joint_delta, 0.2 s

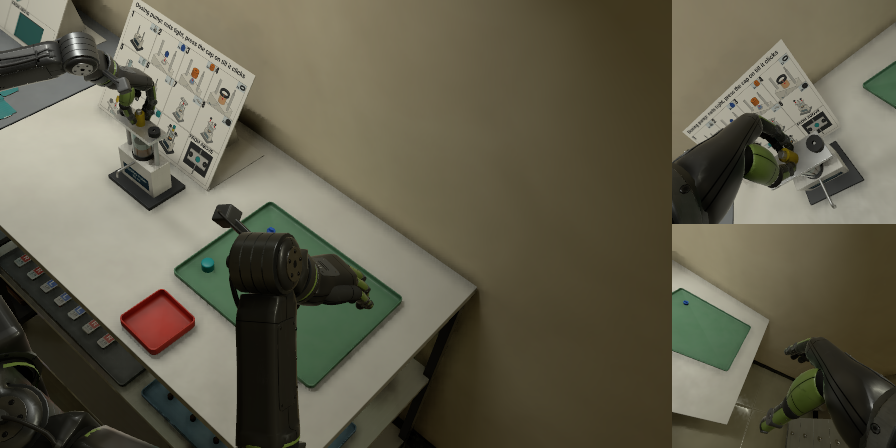R joints 102 64 -50 107 -95 110 -141, 418 -324 1227, 0 0 -100, 100 0 0, 96, tips 15 -12 123, 21 106 124, 4 106 125, -13 107 122, -28 104 102. L joints 81 69 -71 94 67 -70 35, 550 405 1006, 0 -1 -100, -99 -15 0, 14, tips 15 -31 125, 24 -59 126, 7 -59 126, -10 -40 60, -21 -40 55. Torso joints 406. Base. Camera 9 -709 2017, 50 46 -74, 75 -65 11

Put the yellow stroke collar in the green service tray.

L522494513494512470488486t501490497i499506498m499505498r500500498l500500499 B500500500
